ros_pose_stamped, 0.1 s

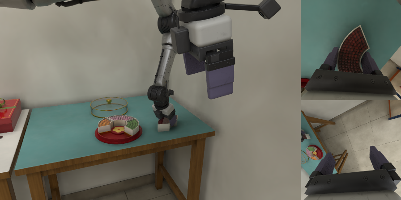R 558 -62 1219, 5 26 -96, 79 -60 -12, 94. L 136 393 837, 1 44 -90, 100 -1 0, 64. Base. Camera 736 -409 1317, -62 70 -35, 74 67 1
right_pose: {position: {x: 0.5578, y: -0.0619, z: 1.2195}, orientation: {x: -0.891, y: -0.434, z: -0.079, w: 0.108}}
right_gripper: {position: 0.0940}
left_pose: {position: {x: 0.1362, y: 0.3931, z: 0.8366}, orientation: {x: -0.693, y: -0.684, z: -0.162, w: 0.160}}
left_gripper: {position: 0.0636}
base: {forward: 0.0000, left: 0.0000, turn_left: 0.000}

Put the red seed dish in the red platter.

right_pose: {position: {x: 0.5580, y: -0.0620, z: 1.2196}, orientation: {x: -0.891, y: -0.434, z: -0.079, w: 0.108}}
left_pose: {position: {x: 0.1364, y: 0.3931, z: 0.8406}, orientation: {x: -0.684, y: -0.693, z: -0.160, w: 0.162}}
left_gripper: {position: 0.0591}
base: {forward: -0.0001, left: -0.0002, turn_left: 0.000}
